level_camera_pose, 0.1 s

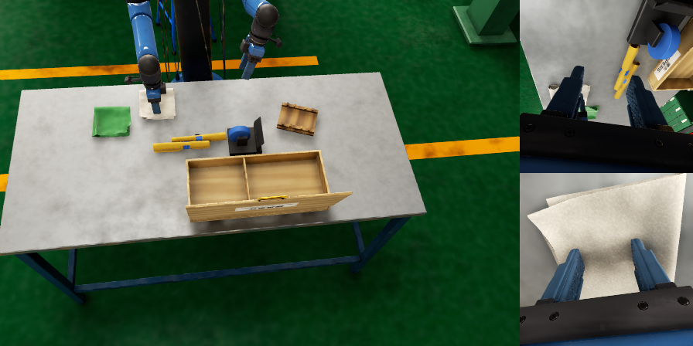R -303 1436 1080, -1 100 0, -14 0 99, 59. L 39 1242 1102, -29 91 -30, 17 -26 -95, 54. Base. Camera 2312, 7 88 48, 100 -8 0
R424859520499600500486500599059 L510810526471591470517474405054 B500500500

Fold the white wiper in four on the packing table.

R424860524499600500486499599059 L510810525
